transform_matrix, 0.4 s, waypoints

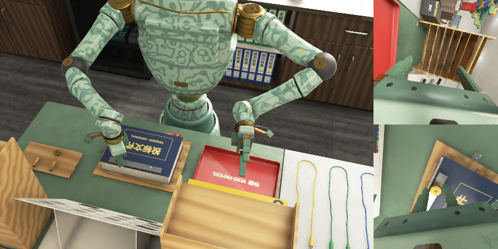R 546 -139 79, 0 1 -100, -82 -58 0, 36. L 545 303 171, 97 11 -21, 21 1 98, 110. Base. Camera 1249 269 1147, -65 -14 -75, -22 98 0
right matrix: 0.579 -0.815 -0.002 0.546 -0.815 -0.579 0.007 -0.139 -0.007 -0.003 -1.000 0.079; gripper: 0.036
left matrix: -0.108 0.213 0.971 0.545 0.994 0.005 0.109 0.303 0.018 0.977 -0.212 0.171; gripper: 0.110
base: 0.000 0.000 0.000

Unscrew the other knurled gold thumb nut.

right matrix: -0.326 -0.945 -0.004 0.546 -0.945 0.326 0.005 -0.139 -0.004 0.006 -1.000 0.079
left matrix: -0.108 0.213 0.971 0.545 0.994 0.005 0.109 0.303 0.018 0.977 -0.213 0.170
